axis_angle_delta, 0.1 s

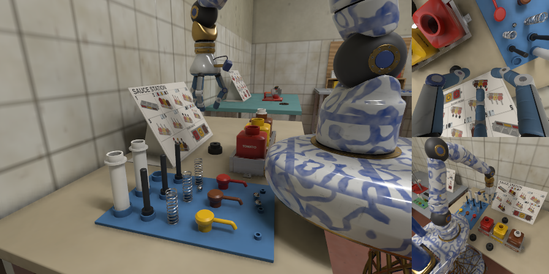R 433 -114 213, 0 -1 -100, 84 54 -1, 46, tips 0 -31 147, 27 15 146, -27 15 147. Base. Camera 186 525 314, 35 -89 -29, -93 -36 -2

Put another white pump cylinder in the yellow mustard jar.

position: 2.6 5.9 0.0; rotation: 0.95 -0.28 0.12 0.5; gripper: 4.6; thumb: 0.0 0.0 0.0; index: 0.0 0.0 0.0; middle: 0.0 0.0 0.0
